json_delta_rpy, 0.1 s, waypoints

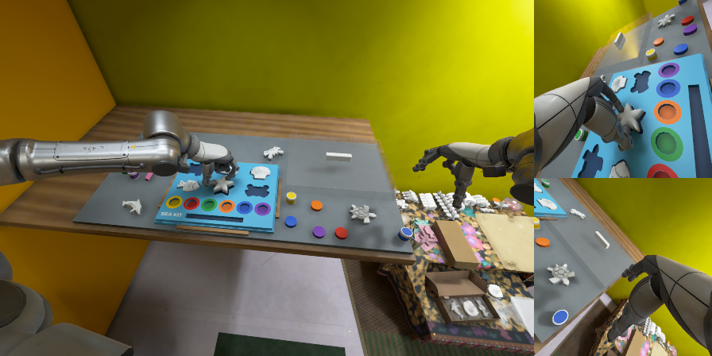R 618 -268 138, 2 1 -100, 88 48 2, 104, tips 9 -10 133, 26 112 135, 6 113 135, -11 43 71. L 562 281 50, 0 1 -100, -74 67 1, 17, tips 16 -27 123, 18 -71 124, 7 -48 68, -11 -46 60. Base. Head 15 46. Camera 115 21 573, 68 18 -71, 26 -96 0

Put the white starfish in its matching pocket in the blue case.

{"right": {"position": {"x": -0.3, "y": 0.3, "z": 0.3}, "thumb": {"thumb_x": 0.0, "thumb_y": 0.1, "thumb_z": 0.1}, "index": {"index_x": -0.9, "index_y": 0.0, "index_z": 0.0}, "middle": {"middle_x": 0.0, "middle_y": -0.1, "middle_z": 0.0}, "ring": {"ring_x": 0.0, "ring_y": 0.0, "ring_z": -0.1}}, "left": {"position": {"x": 1.9, "y": -0.4, "z": -9.0}, "rotation": {"roll": -0.2, "pitch": 0.0, "yaw": 0.4}, "grip": 0.01, "thumb": {"thumb_x": 1.0, "thumb_y": -8.0, "thumb_z": -2.0}, "index": {"index_x": 1.1, "index_y": 7.1, "index_z": -3.1}, "middle": {"middle_x": 0.0, "middle_y": 0.0, "middle_z": -0.5}, "ring": {"ring_x": 0.0, "ring_y": 0.8, "ring_z": 0.6}}, "head": {"pan": -0.3, "tilt": 0.0}}
